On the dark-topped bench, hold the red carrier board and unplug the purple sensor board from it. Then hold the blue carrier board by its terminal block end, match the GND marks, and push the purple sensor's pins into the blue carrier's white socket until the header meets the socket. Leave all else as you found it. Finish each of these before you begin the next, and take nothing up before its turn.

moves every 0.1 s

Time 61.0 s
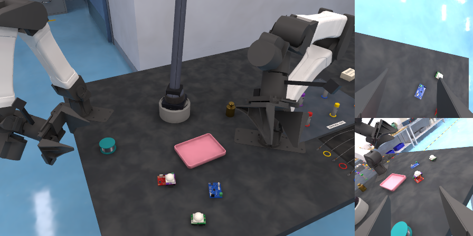C539 R446621385594519471468513406075 L555609362481577438416455470075

R500500500500500500473 L500500500500500500473
R504496499493496504500 L491504501503497506500
R509490498482489509500 L477509502509493517500
R513491496471483514500 L464518503515489525500
R515500494468480514500 L459525505519486528500
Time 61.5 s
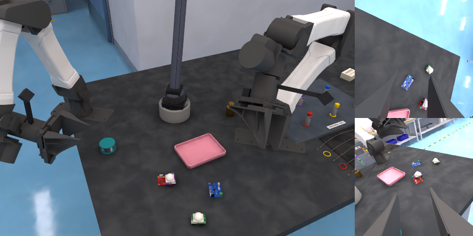C539 R449618383595524480483486402048 L546613363469578446433442454048

R517507495467478514500 L457529506521485529500
R517510494465477513500 L459530505524483529500
R516510495466478512500 L459528505525484527500
R516511495466477511500 L458526506527485526500
R517511494466477510500 L458525507529485524500
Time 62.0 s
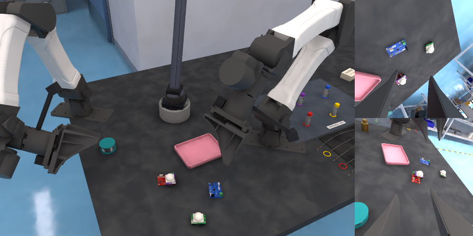C539 R457622381593537498524436427048 L525624366443575467478447418048

R517513493465476509500 L458524506530485523500
R516513493465476507500 L459522507531487521500
R516514492465476506500 L461521507531488519500
R516514492465476506500 L468518506527491515500
R517514492465475505500 L476516505522493510500
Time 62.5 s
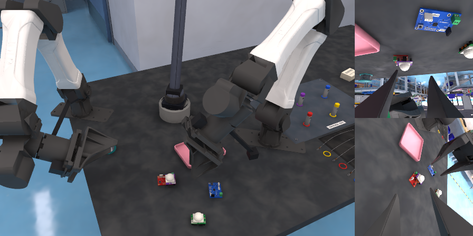C539 R465627378586550508550415487048 L506633368425565488506489401048

R517510491464475504500 L484514504516496507500
R517504490463475503500 L491513504510497504500
R516502490463475503500 L496510502506498502500
R517500490463475502500 L499507502
R518500489462475501500
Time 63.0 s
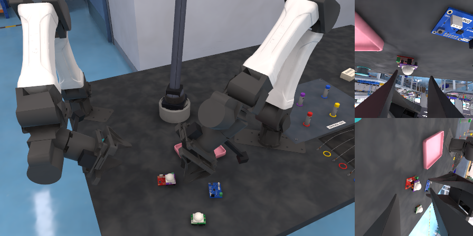C539 R473631375579560512546429554048 L502636369422563492510500401048

R518499488463474500500
R517501490464474500500
R517505493465474500500
R516505494466475499500
R515505495468476499500
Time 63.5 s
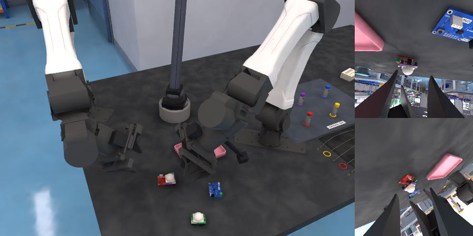C539 R481634372574567510512473595048 L502636369422563492510500401048

R513505495472479499500
R511505496479484499500
R507507497486489499500
R505511499491493500500
R503511500494495501500
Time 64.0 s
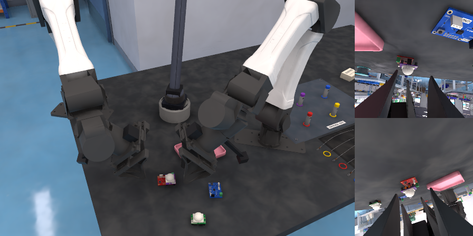C539 R485638371573568508492498600048 L502636369422563492510500401048

R502507500497497501500
hold
R500505500
hold
R507503499496499499500 L493503504502501502500
R518501498492498497500 L483502508502502506500
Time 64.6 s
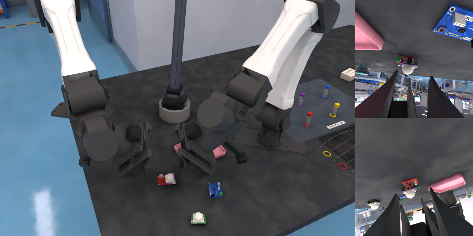C539 R487639370573568506490502599048 L501636369421561493510501400048

R524506500492498496500 L479505508502502508500
R523515501494499497500 L481511507502501506500
R516519501497500498500 L487514504
R510520501 L492514504
R504518502 L496513502
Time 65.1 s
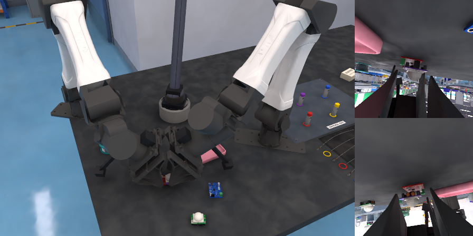C539 R496644370576565502488511599048 L493639371417555495508503400048

R501516503 L499512502
R500513503 L500510502
R500511503 L501508502
R500512503
hold
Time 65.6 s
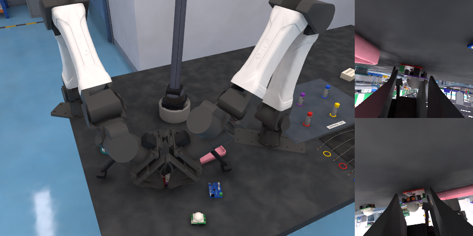C539 R496646370576565502488510599048 L493641371417555495508503400048

R500512503501500502480
hold
hold
hold
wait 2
R499512504502500502490 L501505501500499499475
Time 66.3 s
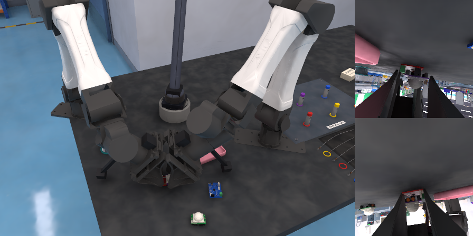C539 R496646369576565502488511599029 L493641371417555495508503400047

R499512504502500502490
R499512504502500502490
hold
R497514505502500503500 L501504502
R489521509505502507500 L500501502501500500500
R480529514508503512500 L500499501501501500490
R471540521511504516500 L500497501
R466548526513504520500 L499494502
R465549527513504520500 L499491503
L500488502
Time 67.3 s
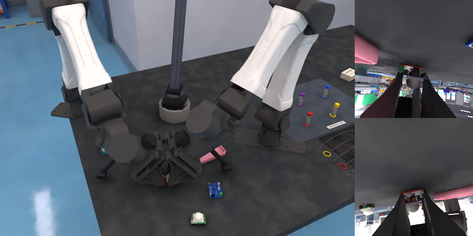C539 R495646370576565503488510599029 L493641371417556494508502400031

L500484501
R463549525513505521500 L498481502
L497478500
L497478498
L497483500
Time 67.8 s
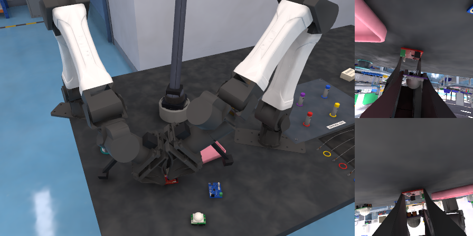C539 R496646371577564504487509599029 L493635371417556495508503400031

L498487501
hold
L498492500
hold
L498492500499500502500
hold
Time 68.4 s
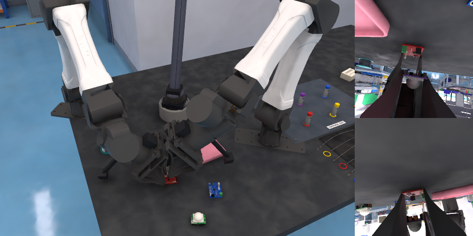C539 R496646371577564504487509599029 L493634371417556495508503400031

hold
L513499498499499500500
L529501494499498498500
L542500485497497496500
L547499475497495494500
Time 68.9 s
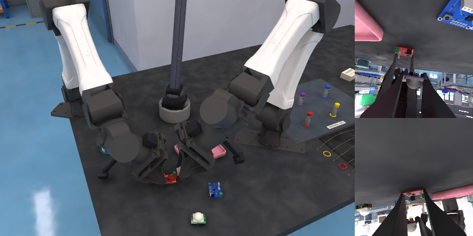C539 R496646371577564504487509599029 L502633367419557491511500401031

L551503472499493494500
L553505472501493494500
L551503471500493497500
L549502468499493499500
L545506471499493501500
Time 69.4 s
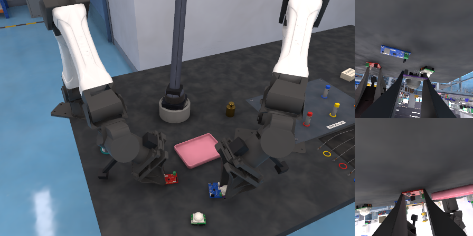C539 R496646371577564504487509599029 L528637353426565481523497403031

L539511476500493501500
L526515485
L514517492500498501500
L506514495
L503512499
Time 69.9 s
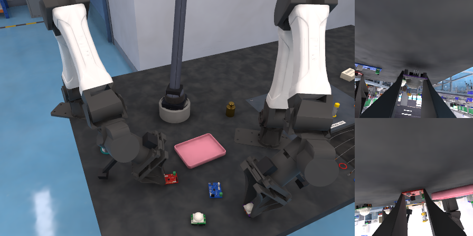C539 R496646371577564504487509599029 L540644346428564475529496405031

L502511501
L502511501501500501500
L501510501
L501512501
hold
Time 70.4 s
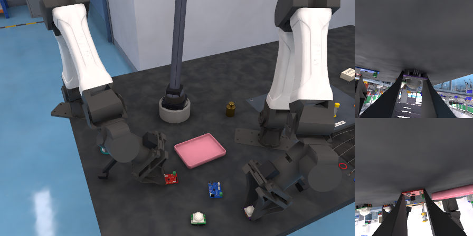C539 R496646371577564504487509599029 L541645345426562475530497405031

hold
L503512502
hold
R464545521511506520519 L503512502501500498517
R478527513507504512500 L502508502
R493509499501502504500 L501505502501500499500
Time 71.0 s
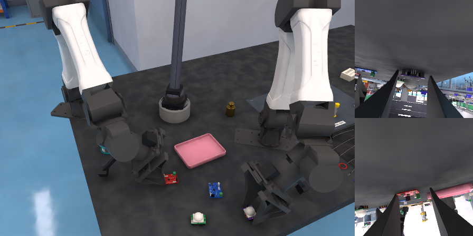C539 R496646373577563506486507599048 L540645344426562474530496405048

R496506496499502503500 L501505505502500499500
R494504496499502503500 L501502505
R488490490498501502500 L506488504501500499500
R481476482496500501500 L508473505501499499500
R474473466496497502500 L504464507508494495500
R472478454496493503500 L496467509517488490500
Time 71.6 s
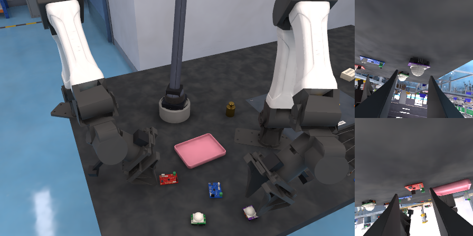C539 R489641367575565506485509598048 L542638347428565476532501405048

R473484447497491503500 L490480512523481486500
R472490451499491502500 L485493514524478484500
R475493460501493501500 L483498515521475484500
R481496471502495500500 L483500513516472484500
R487498480502496500500 L483507513511470486500
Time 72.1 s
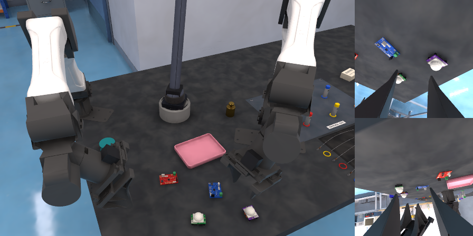C539 R478634345573568512472513595048 L535634353455587480568519429048

R492499486 L482513513506469487500
R496500492 L482511511500468491500
L482508511495468494500
L483505511492469498500
L483500510490472501500
